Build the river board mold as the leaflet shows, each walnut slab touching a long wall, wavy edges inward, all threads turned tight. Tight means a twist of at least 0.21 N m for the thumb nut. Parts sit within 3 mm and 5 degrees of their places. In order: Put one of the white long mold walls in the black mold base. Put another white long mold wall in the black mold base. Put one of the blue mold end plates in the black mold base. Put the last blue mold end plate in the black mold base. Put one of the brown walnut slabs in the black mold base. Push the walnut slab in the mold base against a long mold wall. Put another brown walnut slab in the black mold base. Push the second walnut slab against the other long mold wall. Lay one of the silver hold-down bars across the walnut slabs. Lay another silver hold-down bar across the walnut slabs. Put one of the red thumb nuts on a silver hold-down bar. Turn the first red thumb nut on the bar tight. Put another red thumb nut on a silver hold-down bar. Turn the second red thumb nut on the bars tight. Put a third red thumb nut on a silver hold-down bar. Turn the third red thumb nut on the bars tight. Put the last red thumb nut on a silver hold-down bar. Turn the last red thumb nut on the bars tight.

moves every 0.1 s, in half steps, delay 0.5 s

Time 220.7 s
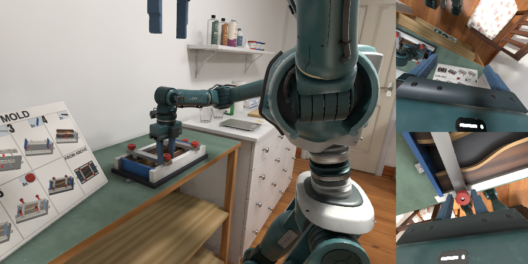C516 R478584460500600500555499583042e530536512 L487489382500600499468499405110e527455321

R501500498500388500500
R500500500498390499500
R500500500499390498500
R500500500500390500500
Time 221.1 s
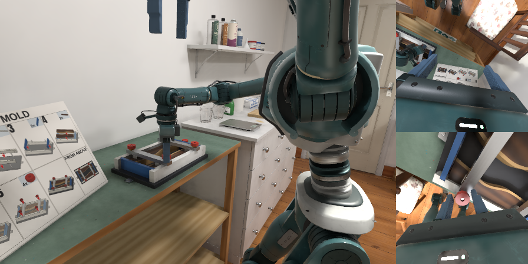C516 R479584460500600501475500597042e530532514 L487489382500600499468499405110e527455321

R500500500500390500500
R500500500500388500500
R500500500500388500500
R500500500500390500500
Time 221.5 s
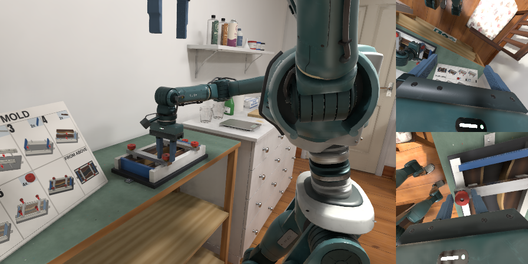C516 R479584460500600500411500545042e529529514 L487489382500600499468499405110e527455321

R500500500500390500500
R500500500500390500500
R500500500500390500500
R500500500501388498500
